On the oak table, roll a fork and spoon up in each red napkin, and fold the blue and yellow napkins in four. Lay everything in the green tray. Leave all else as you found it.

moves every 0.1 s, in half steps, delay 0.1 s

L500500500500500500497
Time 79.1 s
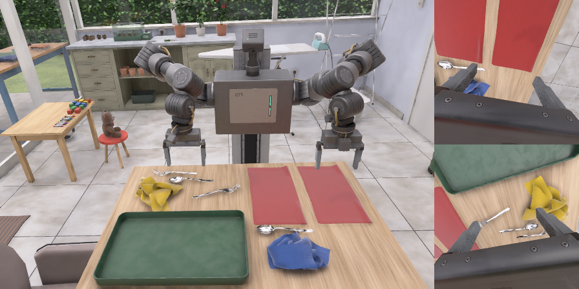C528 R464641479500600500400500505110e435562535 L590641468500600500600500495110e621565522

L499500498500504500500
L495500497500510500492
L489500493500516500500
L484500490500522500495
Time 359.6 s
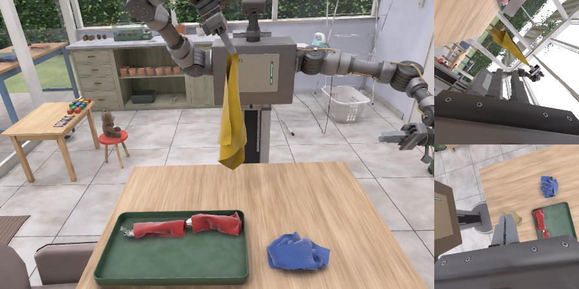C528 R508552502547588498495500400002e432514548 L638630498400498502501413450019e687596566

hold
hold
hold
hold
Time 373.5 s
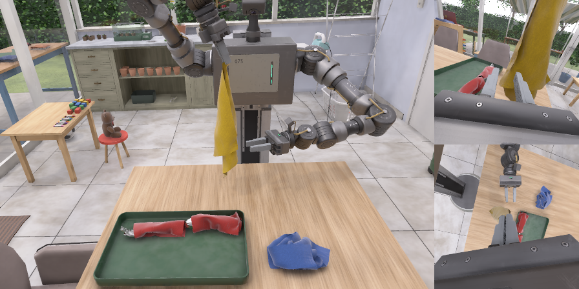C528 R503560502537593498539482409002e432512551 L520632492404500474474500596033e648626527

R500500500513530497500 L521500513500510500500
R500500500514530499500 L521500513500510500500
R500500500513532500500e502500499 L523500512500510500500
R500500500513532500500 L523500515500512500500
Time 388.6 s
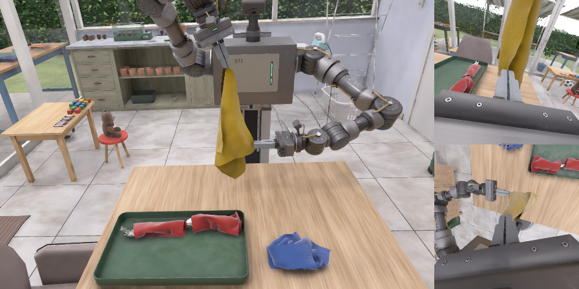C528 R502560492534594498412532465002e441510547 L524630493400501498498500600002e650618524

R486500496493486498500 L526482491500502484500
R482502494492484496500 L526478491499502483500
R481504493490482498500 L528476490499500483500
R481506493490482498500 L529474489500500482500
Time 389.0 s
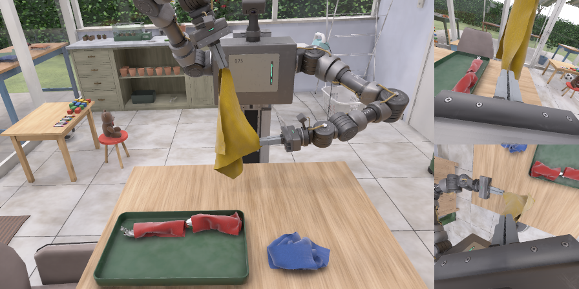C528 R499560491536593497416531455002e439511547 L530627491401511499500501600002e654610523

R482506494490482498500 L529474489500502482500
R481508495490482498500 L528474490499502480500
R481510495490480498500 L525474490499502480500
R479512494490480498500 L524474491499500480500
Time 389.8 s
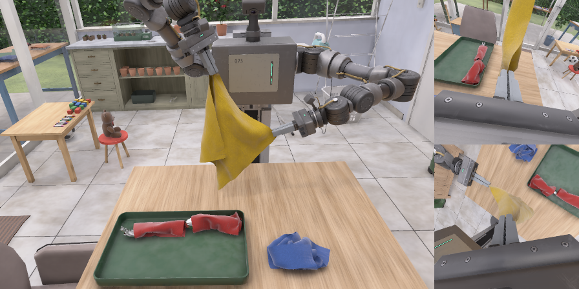C528 R492565488540591494432526432002e430514548 L540616487407536501501501600002e658591522

R481516495492480496500 L518476490499500480500
R479520494490480498500 L515476490499502480500e494444492
R481520493490480498500 L515476490500502482500
R481522493490482498500 L512476490500502482500
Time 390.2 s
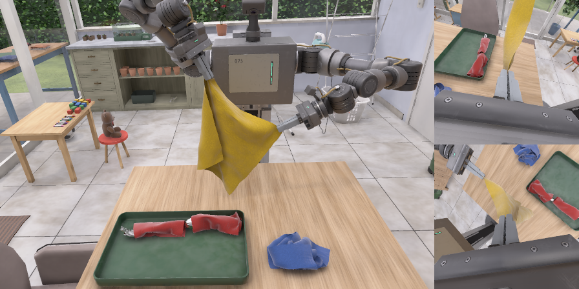C528 R488568487543590494442523421002e426517549 L543612485412548501502501600002e658581521

R481522493490482498500e478510505 L512478490499500480500
R481524495490482498500e478510505 L511476491499502480500
R481524495490480498500e480512504 L509476492498502481500
R481526495490480498500 L506478492499502483500
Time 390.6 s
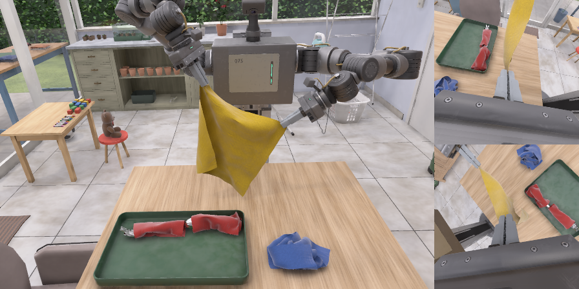C528 R484573486545589494453518414002e422519549 L546607484419558502503501600002e655571520

R481528493490480498500 L507478489500500482500
R482530494490482498500 L505480491500500482500
R481532493492482496500 L505480491499500480500
R479532494492482496500 L501480492499502480500
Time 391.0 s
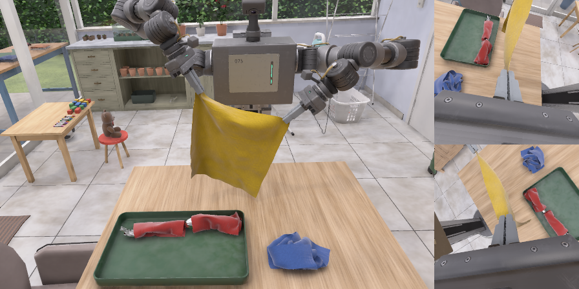C528 R481578485548588495465513407002e418522549 L547603482427568502503500600002e650563519

R479532494490480498500 L500478490499502480500
R481534495490480498500 L498480491499502480500
R482536494490480498500 L496482493498502481500
R482536494489482496500 L495482491499502483500
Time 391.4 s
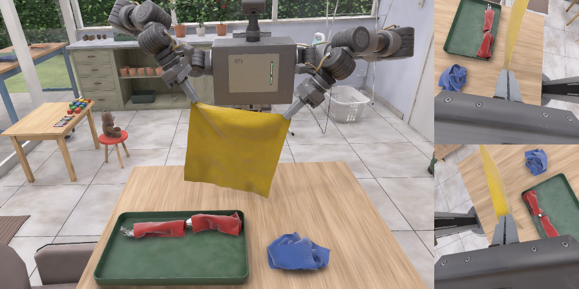C528 R477586483551586496480507402002e413527548 L547599480438578503505500600002e641551517

R481536493490482498500 L494484492500500482500
R482534494490484498500 L492484494499500483500
R485530494493486498500 L492486496499500486500
R490524498494490499500 L496490495498500488500
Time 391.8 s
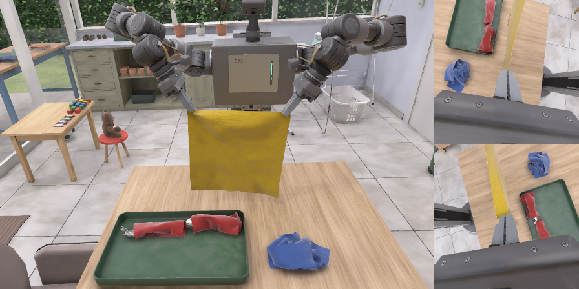C528 R473592482552585496490502401002e411530547 L546596478446584503505500600002e635545516

R493516498496492498500e492516494 L496494495501500492500
R497508500497494500500e493512495
R497504500
hold
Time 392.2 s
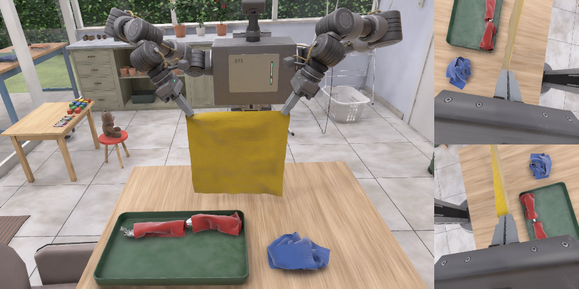C528 R472595482553585497495499400002e409534546 L545595478450587503505499600002e630541516

hold
L501498502
hold
hold
hold
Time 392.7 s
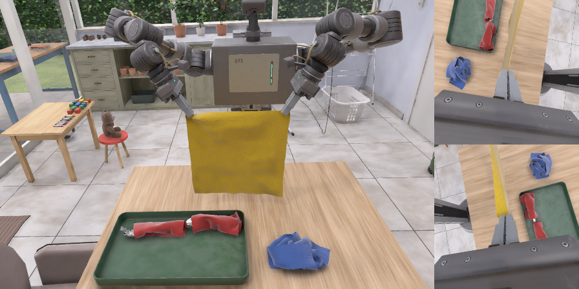C528 R472595482553585497495500400002e409534546 L545595478450586503505499600002e630541516

hold
hold
hold
hold
L498500501
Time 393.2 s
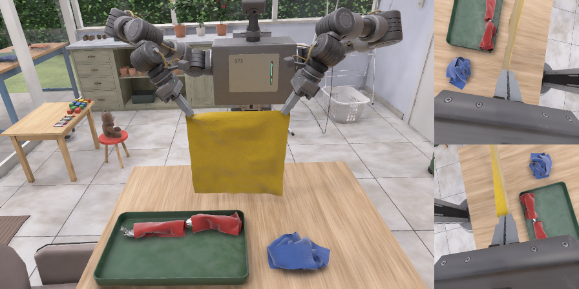C528 R472595482553585497495500400002e409534546 L545595478450586503505499600002e630541516

hold
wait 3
R500510500 L500510500
R501522502 L501522502
R500534503 L500534503
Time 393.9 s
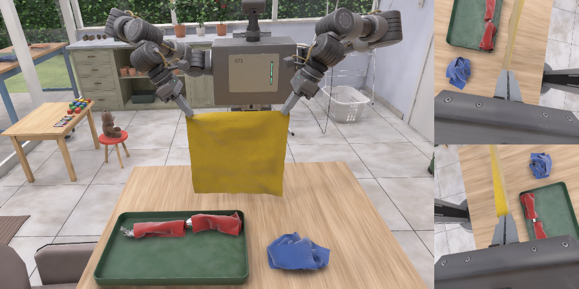C528 R472596482553585497495500400002e409535545 L545596478450586503505499600002e630542515

R500540503 L501540504
R499546508 L502544509
R501546514 L501546514
R502544522 L501544523
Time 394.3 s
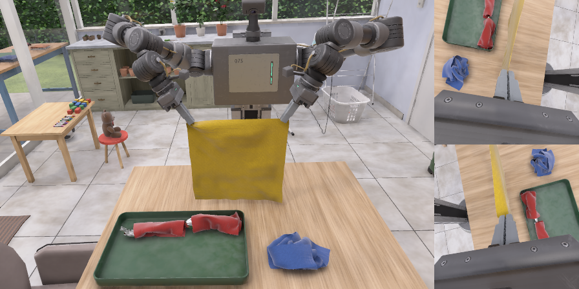C528 R472603482553585497495500400002e407538545 L545603479450586503505499600002e632546514

R503542529 L501542530
R501540533 L502540534
R501538536e479516515 L502538534
R501536536e482514515 L502538534
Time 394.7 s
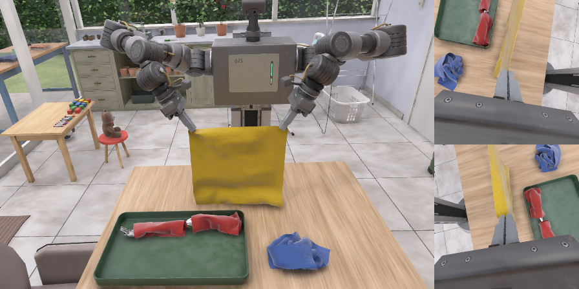C528 R473612487553585497495500400002e403543546 L546611484450587503505500600002e635552514

R502536537e480516514 L504536536
R502536537e480516514 L502534537
R503536539e480516514 L502534540
R502534540e480520514 L502534540
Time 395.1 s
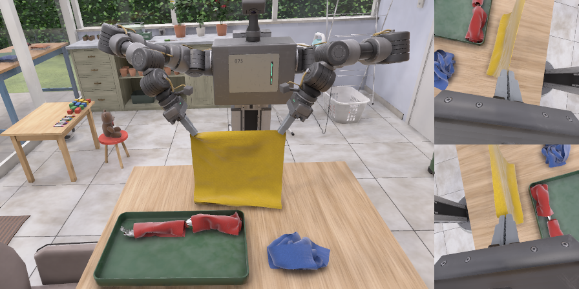C528 R473619495553585497495499400002e399546548 L546619491450586503505500600002e639556514

R502532540e476530512 L503534539
R502534540e475538510 L503534539
R502534540 L502534540
R502534540 L502534540
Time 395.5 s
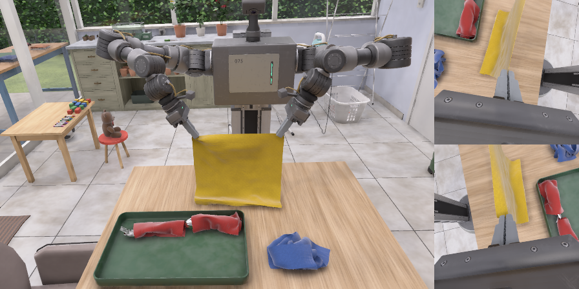C528 R473626502553585497495499400002e394552551 L546625499450586503505500600002e641560514

R502534540 L503536539
R502536537 L503536539e504516499
R502536537 L503536539
R502536537 L502534537
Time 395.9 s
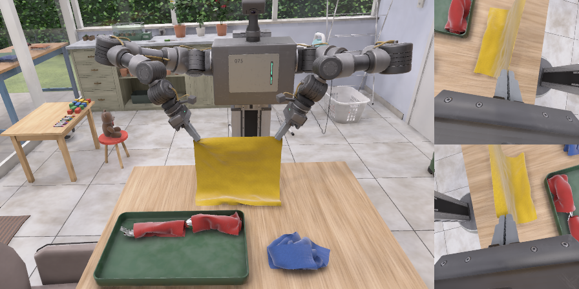C528 R474633510553585497495499400002e391556553 L547633506450586503505499600002e642564513

R502534540 L503536539
R503536539 L503536539
R502536537 L502534537
R502536537 L502534537
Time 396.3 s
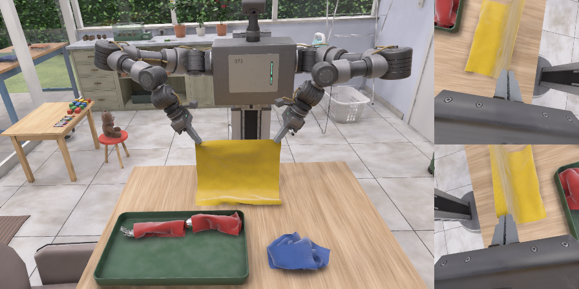C528 R474640518553585497495500400002e389561555 L547640514450586503505499600002e643569513

R502534537e485534510 L502534537
R502530534 L502532534
R500526528 L501528530
R499520521 L502520522
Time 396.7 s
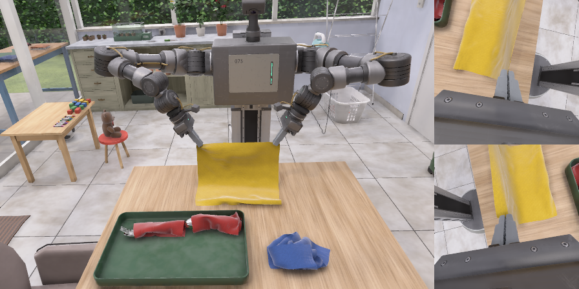C528 R475647525553585497495500400002e386567556 L548646521450586503505499600002e642574512

R501516517 L501514514
L501508507
hold
hold
